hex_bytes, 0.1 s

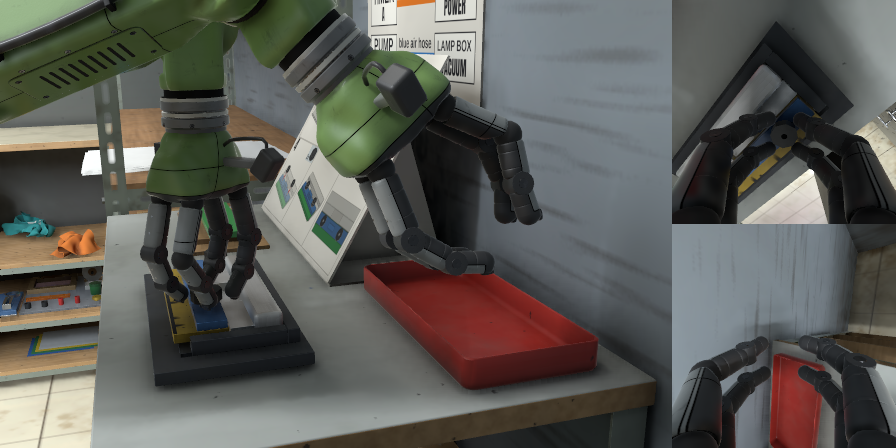R 106 133 488, 68 73 -2, -70 65 -29, 30, tips 18 -23 147, 18 23 147, -18 23 147, -18 -23 147. L -127 224 642, 0 100 0, -54 0 -84, 17, tips 18 17 146, 18 -16 147, -18 -16 146, -18 16 146. Base. Camera 1155, 0 25 97, 100 2 0

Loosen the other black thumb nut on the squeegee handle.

800800800800800800C22800800800800800800800800800800800800800800800800800800E078037F18018008118018008178008007EA7FA800800800
